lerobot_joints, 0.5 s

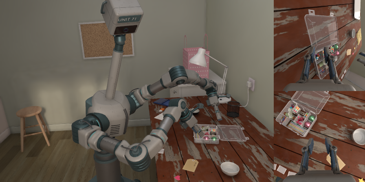R joints 103 7 -64 97 -112 85 -152, 554 141 119, 33 47 -82, 82 -57 1, 37. L joints 145 3 122 92 85 87 109, 580 443 80, 45 -49 -75, 8 -81 58, 28. Torso joints 122. Base. Camera 916 -907 731, -55 77 -32, 83 56 -7
{"right_j1.pos": 102.5, "right_j2.pos": 7.2, "right_j3.pos": -64.4, "right_j4.pos": 96.6, "right_j5.pos": -112.4, "right_j6.pos": 84.7, "right_j7.pos": -151.8, "right_grip.pos": 39, "left_j1.pos": 144.9, "left_j2.pos": 3.2, "left_j3.pos": 122.0, "left_j4.pos": 92.1, "left_j5.pos": 84.8, "left_j6.pos": 86.8, "left_j7.pos": 108.8, "left_grip.pos": 29, "t1.pos": 121.9, "forward.pos": 0.0, "left.pos": 0.0, "turn_left.pos": 0.0}

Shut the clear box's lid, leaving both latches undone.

{"right_j1.pos": 102.5, "right_j2.pos": 7.3, "right_j3.pos": -64.3, "right_j4.pos": 96.7, "right_j5.pos": -112.3, "right_j6.pos": 84.7, "right_j7.pos": -151.8, "right_grip.pos": 38, "left_j1.pos": 132.6, "left_j2.pos": 21.3, "left_j3.pos": 127.2, "left_j4.pos": 56.0, "left_j5.pos": 81.0, "left_j6.pos": 100.8, "left_j7.pos": 136.3, "left_grip.pos": 29, "t1.pos": 121.9, "forward.pos": 0.0, "left.pos": -0.1, "turn_left.pos": 0.0}
